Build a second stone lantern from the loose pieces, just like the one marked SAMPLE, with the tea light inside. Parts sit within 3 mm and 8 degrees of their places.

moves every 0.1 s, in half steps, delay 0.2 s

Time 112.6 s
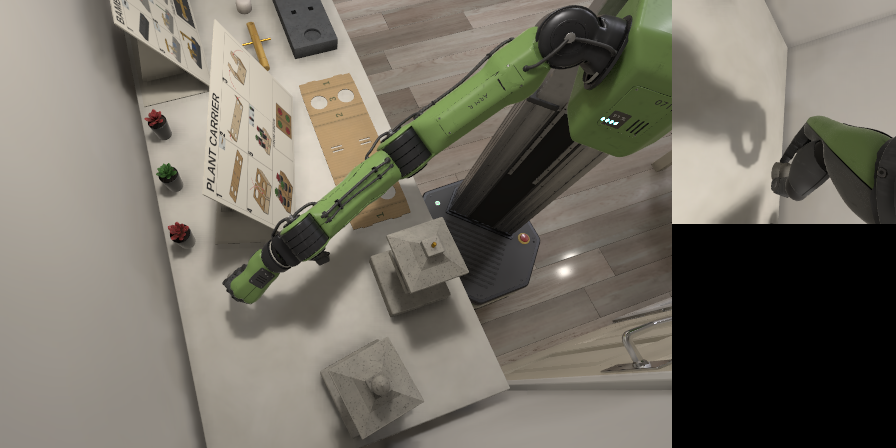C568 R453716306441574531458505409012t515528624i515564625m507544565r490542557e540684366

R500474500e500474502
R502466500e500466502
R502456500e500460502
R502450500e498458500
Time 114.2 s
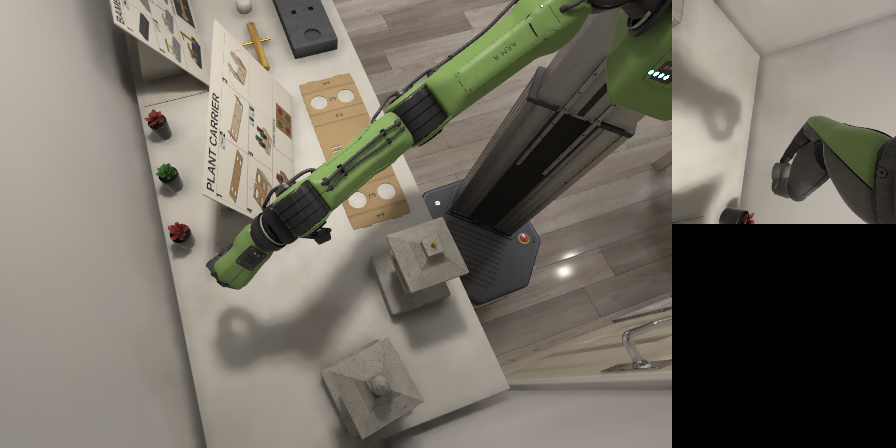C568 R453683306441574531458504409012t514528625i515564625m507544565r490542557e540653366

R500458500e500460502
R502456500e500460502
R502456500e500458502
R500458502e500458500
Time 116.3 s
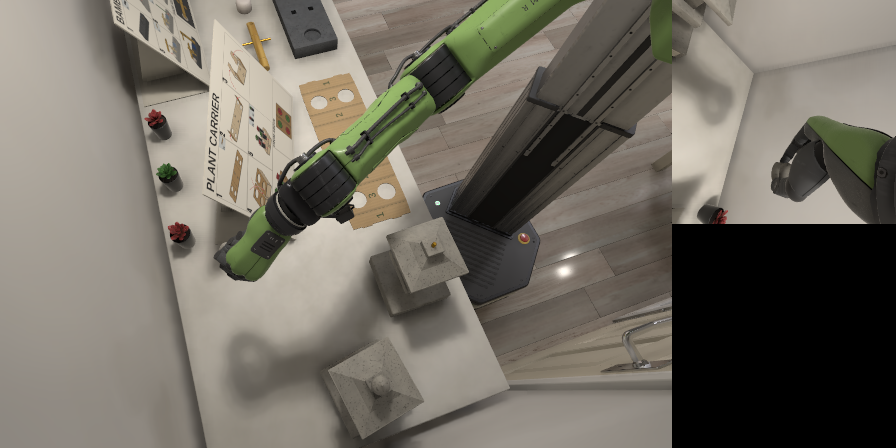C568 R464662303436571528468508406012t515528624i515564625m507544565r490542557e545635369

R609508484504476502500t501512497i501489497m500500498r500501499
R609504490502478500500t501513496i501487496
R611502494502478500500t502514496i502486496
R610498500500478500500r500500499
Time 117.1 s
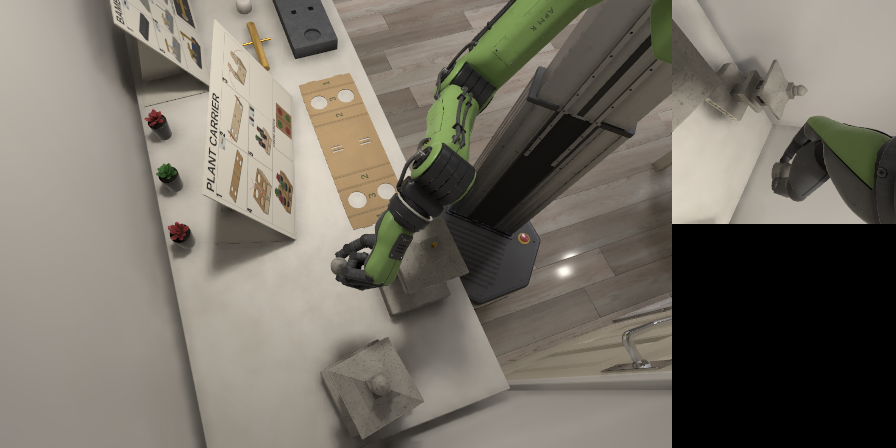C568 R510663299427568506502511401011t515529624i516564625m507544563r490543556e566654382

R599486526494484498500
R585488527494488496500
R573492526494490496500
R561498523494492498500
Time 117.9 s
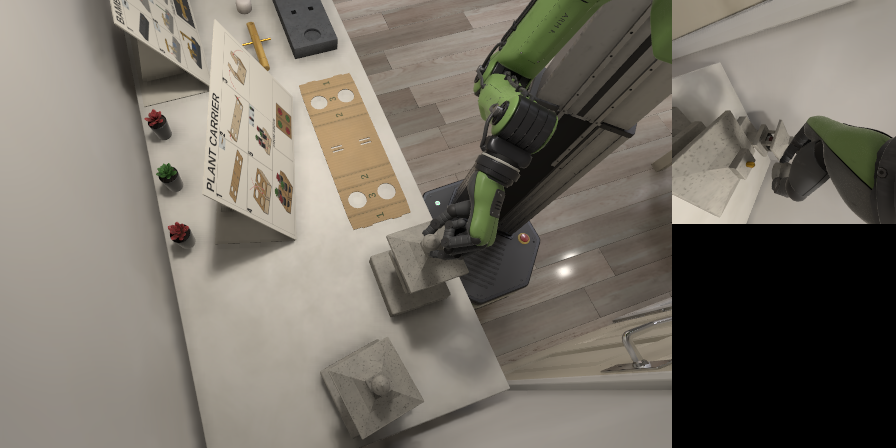C568 R546660308430570485522501403011t515529624i516564625m507545563r490543556e589663396

R504512502m500499501
Rm500499502r500499502
hold
hold
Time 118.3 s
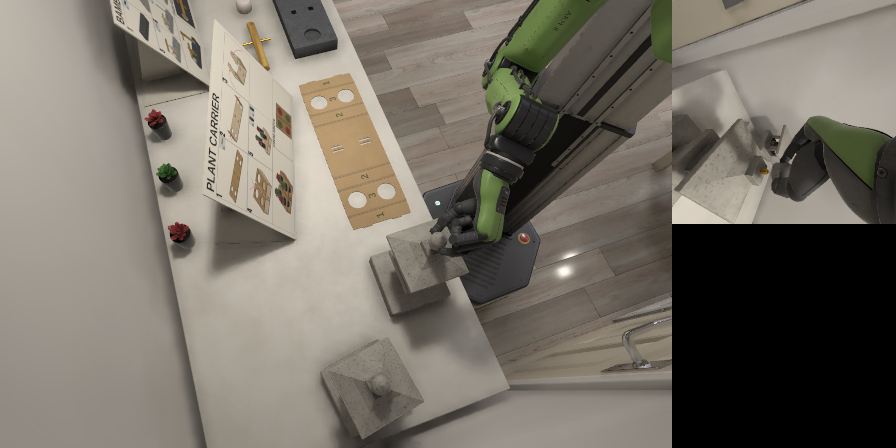C568 R549664310431571483524500403012t515528624i515564625m507545563r490543556e593664401

R500504500
R502508502
R502510502
R500508502
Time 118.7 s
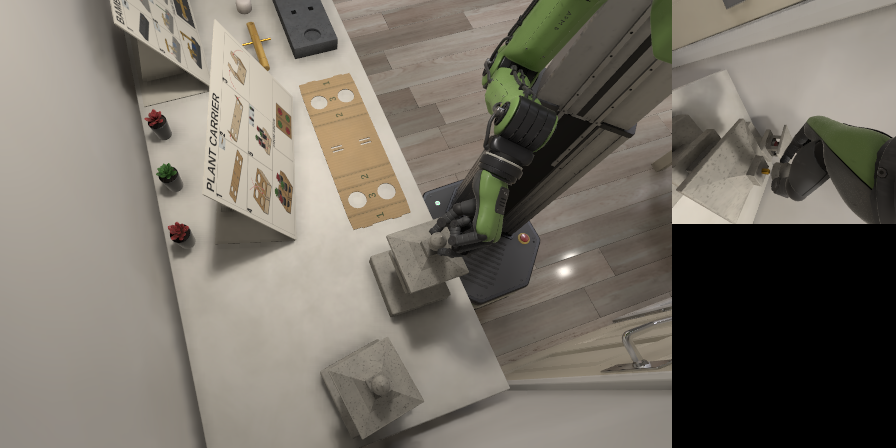C568 R549664310431571483524500403011t515528624i515564625m507544565r490542558e593664401

R500508502
R500510502
R500512500
R502512500
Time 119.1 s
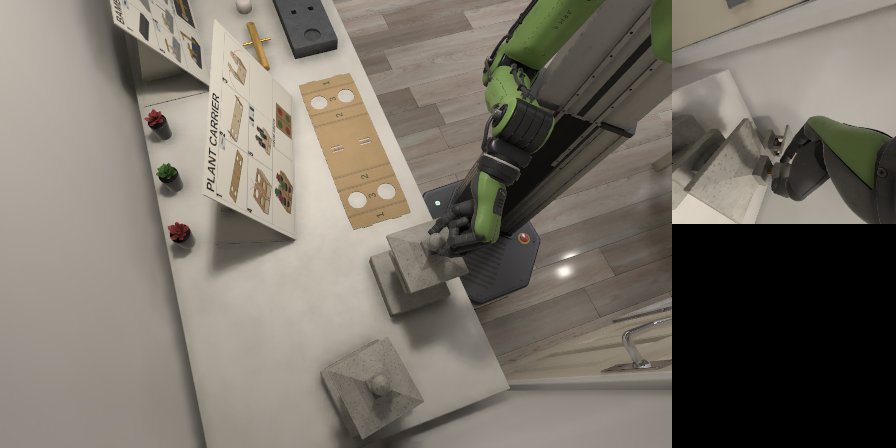C568 R549666311431571483524500403011t515528624i515564625m507544565r490542558e594664402

R502512500
R500514500
hold
R500506502500500500500i501493499
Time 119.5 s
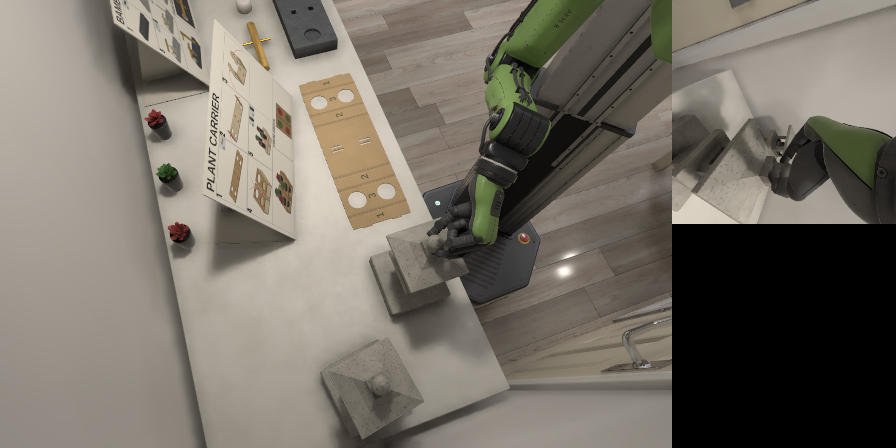C568 R549669311432571483524500403012t515528625i515564625m507544565r490542558e595663404

Rt502509498i501492498
R498504500500500500500t502510497i501490497m500500499r500501499
Rt503511497i502488497m500501499
Rt502509498i501491498
Rt500503500i500497500m500500501r500499500
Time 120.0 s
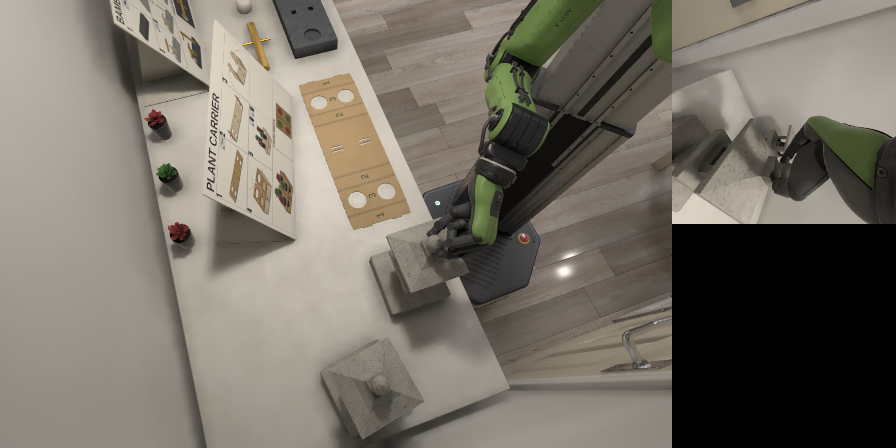C568 R549669311431570482525499403011t514529624i515564625m507544564r490543557e595663405

Rt500499500i500501500r500499501
Rt500498500i500502500
Rt500497500i500503500
Rt500496500i500504500
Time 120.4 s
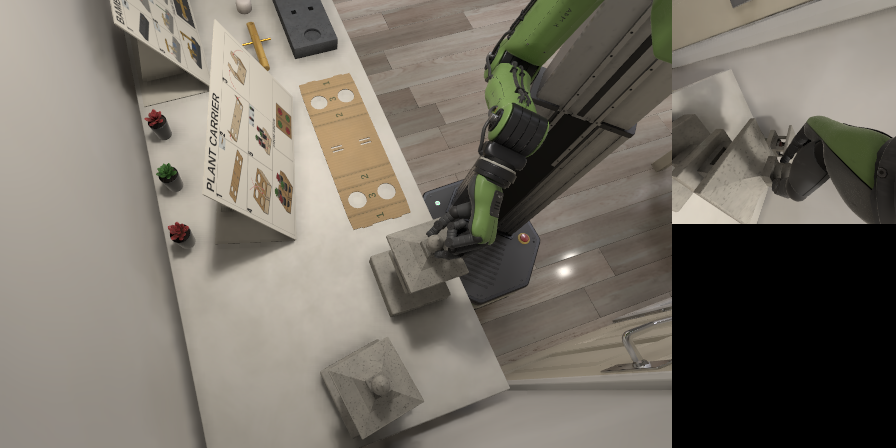C568 R549669311431570482525499403013t514527624i515566626m507545564r490542557e595663405

Rt500489500i500511500m500500502r500499504
Rt501490500i500510500m500499507r500499505
Rm499499507r500499505
Rt501497500m499500506r500499504
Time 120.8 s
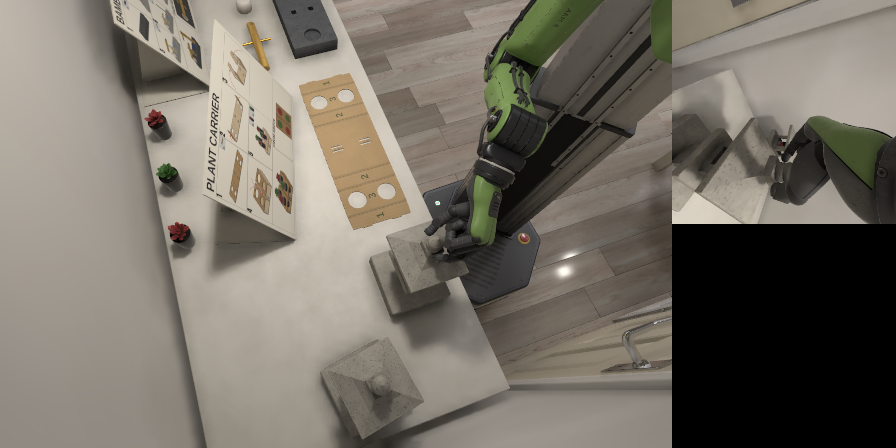C568 R549670311431571482524499403025t514520624i515574626m507544566r490541560e595663405

Ri500501500m500500503r500499503
Rm500500502
Rr500500501
R502492496
R502484494
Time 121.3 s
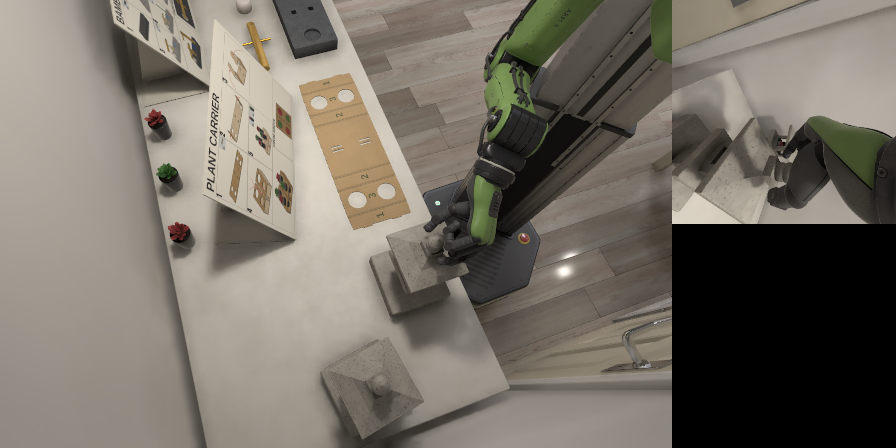C568 R549670311431571482524499403031t515515624i515578626m506544574r490540565e595663405

R500474496
R500466498
R506454502502502498500
R516452507506500496500
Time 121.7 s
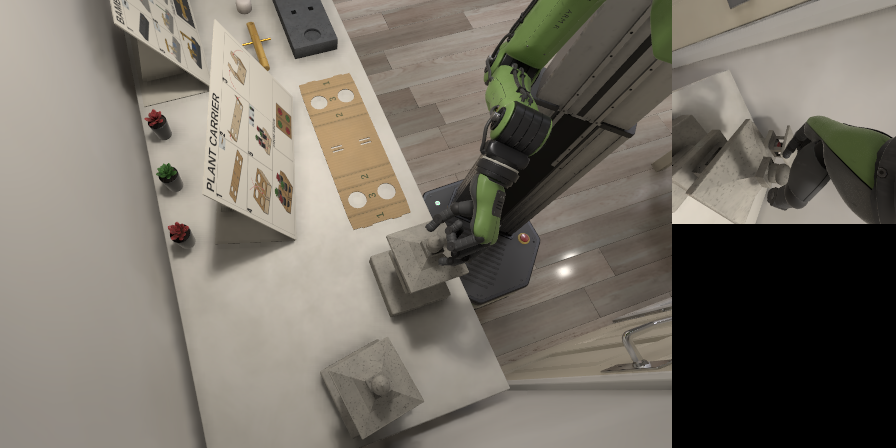C568 R549666310431570482524499403031t515515624i515579626m506544574r490540566e594664402

R531478520515498491500
R544510531523498485500
R550528541525498481500
R547538547525498481500
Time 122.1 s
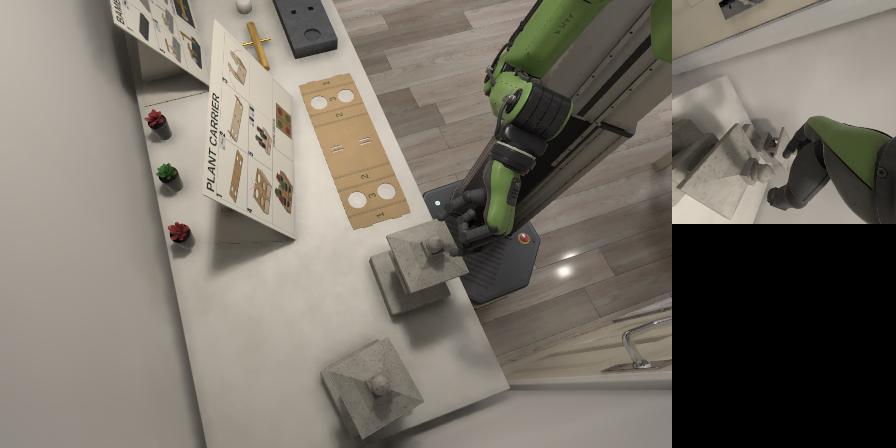C568 R553659312434574486525504403032t515515624i515579626m506544574r490540566e595664396

R539548558527498486500
R528554570529500488500
R514558579528502494500
R497558582528500500500
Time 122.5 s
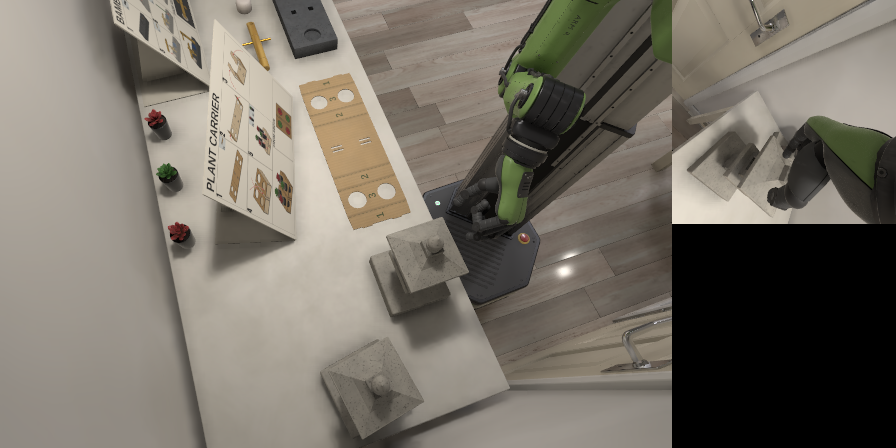C568 R564669326444583502528522406032t515515624i515579626m506544574r490540566e603664401

R489558586526498505500
R483556587524496507500
R483550585524494509500
R487544581524492507500
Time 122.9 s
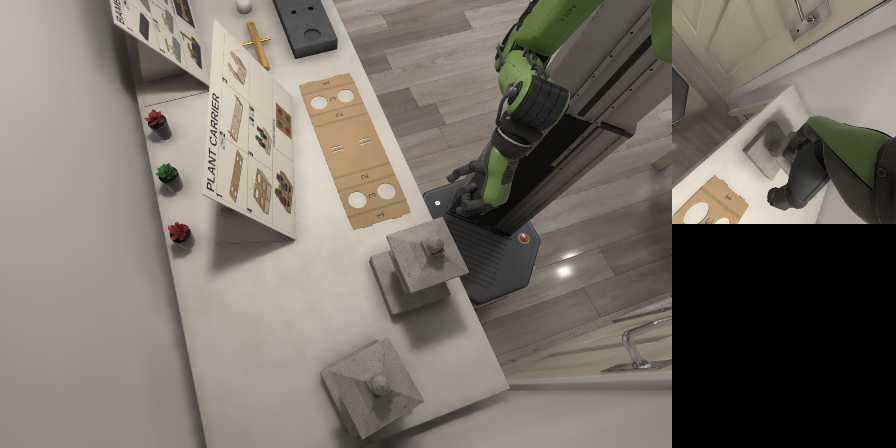C568 R564680342444581517528538412032t515515624i515579626m506544574r490540566e601662415

R492536574520490505500
R496530564518490505500
R501522552514492503500
R504516542512496501500
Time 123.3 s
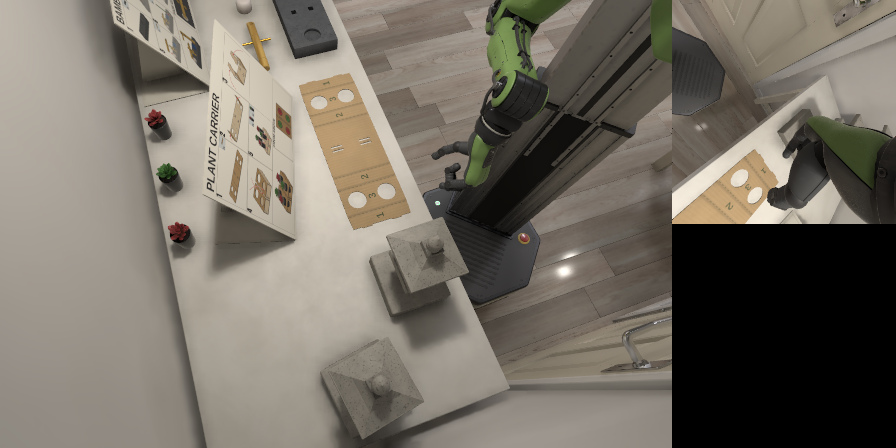C568 R560689360438574526530553421032t515515624i515579626m506544574r490540566e597656433

R504510528508498500500
R503506516506498500500
hold
hold
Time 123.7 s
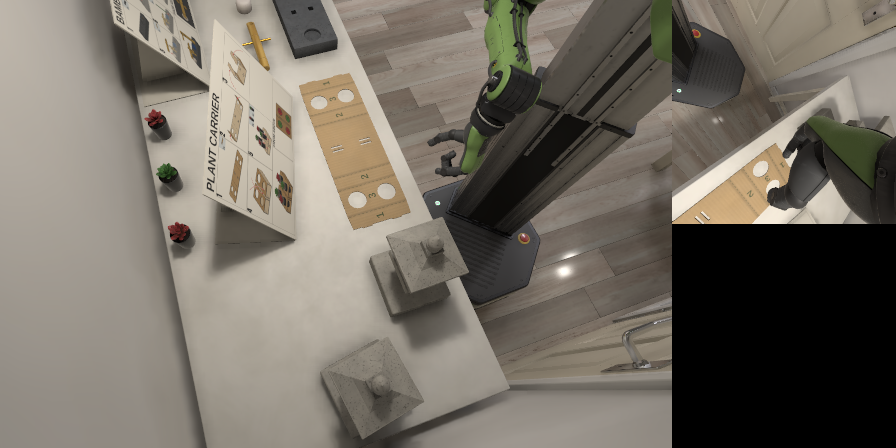C568 R561693370436571530533560427032t515515624i515579626m506544574r490540566e595651441

hold
hold
hold
hold
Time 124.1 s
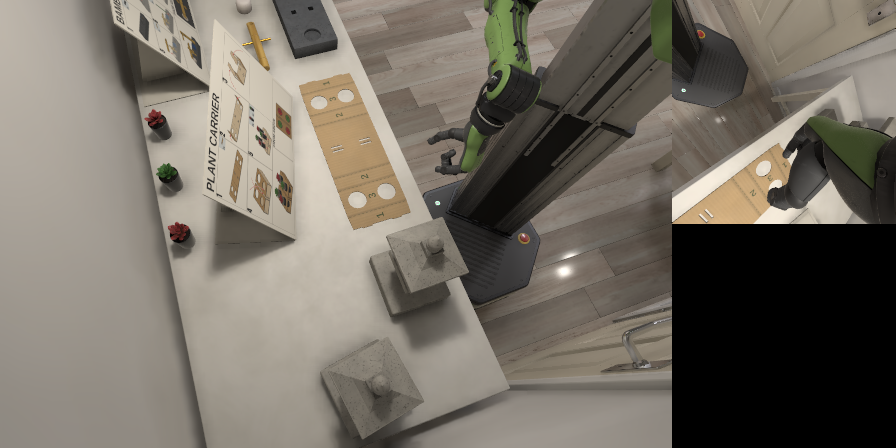C568 R561693370436571530533561428032t515515624i515579626m506544574r490540566e595651441

hold
hold
hold
hold
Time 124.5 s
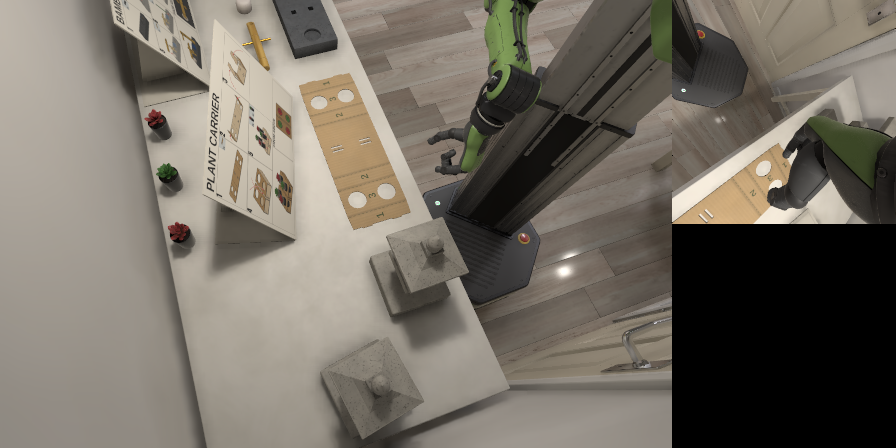C568 R561693370436571530533561428032t515515624i515579626m506544574r490540566e595651441

done
